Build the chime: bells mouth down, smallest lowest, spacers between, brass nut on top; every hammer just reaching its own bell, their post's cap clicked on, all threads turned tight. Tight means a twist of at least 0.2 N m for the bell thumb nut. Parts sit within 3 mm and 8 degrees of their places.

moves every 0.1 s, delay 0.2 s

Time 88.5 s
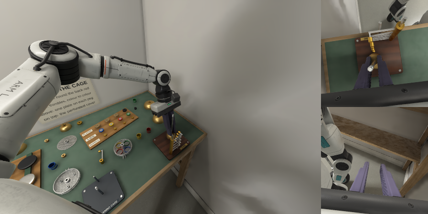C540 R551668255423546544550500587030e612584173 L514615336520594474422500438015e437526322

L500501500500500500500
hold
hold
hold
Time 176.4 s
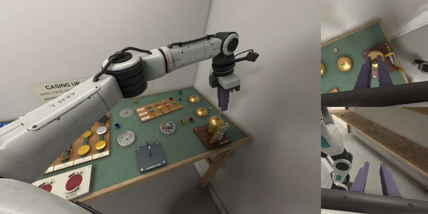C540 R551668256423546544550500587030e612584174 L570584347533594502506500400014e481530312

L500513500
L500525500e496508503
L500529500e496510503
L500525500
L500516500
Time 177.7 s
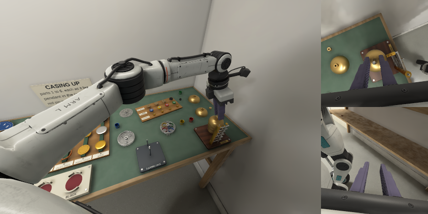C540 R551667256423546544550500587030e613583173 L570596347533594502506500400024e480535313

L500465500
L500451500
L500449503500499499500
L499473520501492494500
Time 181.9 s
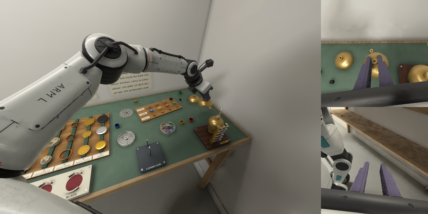C540 R551668256423546544549500587030e612584174 L565591379559575529543501410015e467521317

L488473450500531499500
L491480461500524500500
L494488474499516500500e492507503
L496493485499509500500e495508503
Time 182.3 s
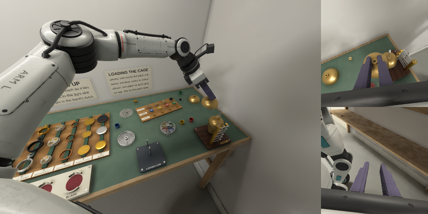C540 R551668256423546544550500587030e612584174 L560576357566575499497501400015e452517319

L498497493499504499500
hold
L500499500500501500500
hold
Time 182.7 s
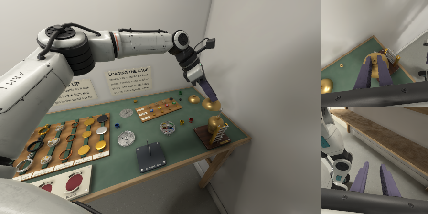C540 R551668255423546544550500587030e612584173 L558572349565575488481500402015e449519320

hold
L512500497
L524501495
L529504493
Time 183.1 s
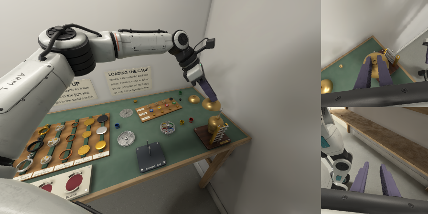C540 R551668256423546544550500587030e612584174 L558572349564575487480500402015e449519320

L526507495500499499500
L515514497
L505519499
L500515500
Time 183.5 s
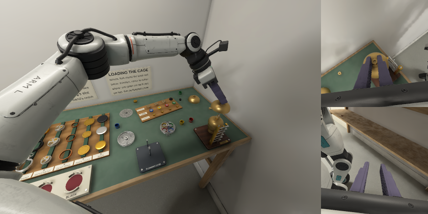C540 R551668256423546544550500587030e612584174 L569574347565575487481500402015e459521319

L500507500
L500506499e502500500
L500509499
hold
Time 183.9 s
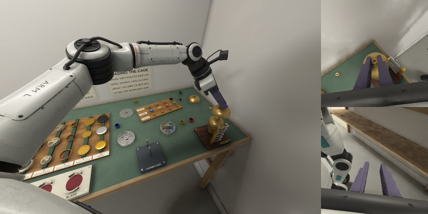C540 R551668256423546544550500587030e612584173 L570580346565575488481500402015e460525320

hold
hold
hold
L500510500
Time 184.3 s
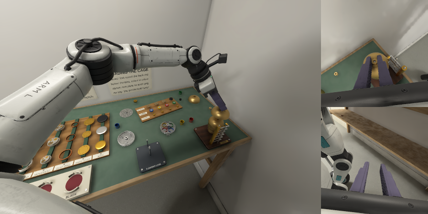C540 R551668255423546544550500587030e612583173 L570583346565575488481500402015e460525319

L500520500
L500524500
L501520500
L500512500
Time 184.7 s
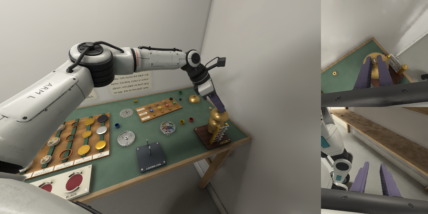C540 R551668256423546544550500587030e612583174 L570587346565575488481500402015e460527320

L501506500500500500511
hold
hold
hold
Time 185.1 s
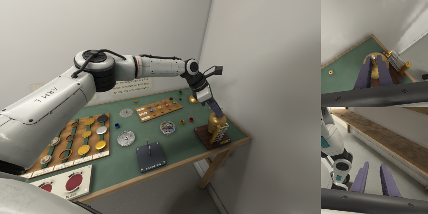C540 R551668256423546544550500587030e613584174 L570593346565575488481500402015e461531321

L500502500
hold
L499499500
L495483500500502502500
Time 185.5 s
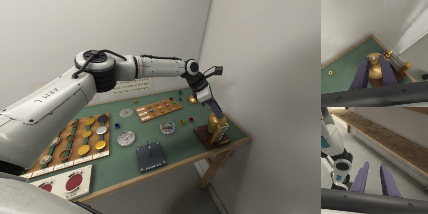C540 R551668256423546544550500587030e612584174 L570593346565575488481500402026e461531321

L487466500501505505500e500476496
L466466499504513513500
L444477499507520521500
L432485501510524525500
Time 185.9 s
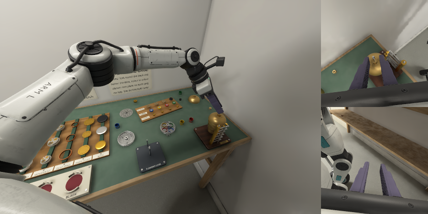C540 R551668256423546544550500587030e612584173 L566584346560579485475500403026e460526320

L428488502513525526500e496471491
L430488503515525524500e489469491
L435489504515523521500e482471491
L449492505512518516500
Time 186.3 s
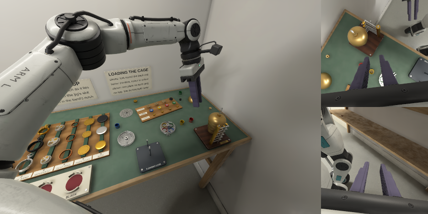C540 R551668256423546544549500587030e612584174 L537577347523596486443502418026e459514317

L466494503509512511500
L484497502505506506500
L495500500
L499501500
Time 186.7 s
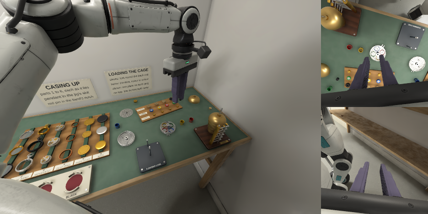C540 R551668256423546544550500587030e612584174 L518573348501600500425501434026e451504314

hold
B501500499
B509500493
B524500482
B539499471
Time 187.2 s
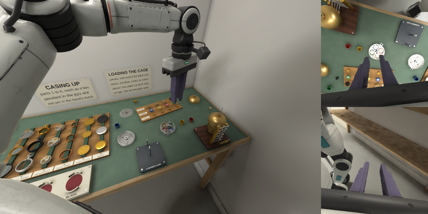C540 R551668256423546544550500587030e612584174 L518573349500600500425500434026e451504314

L502502503 B549498464
L502501501 B553498461
B550498462
B541499469
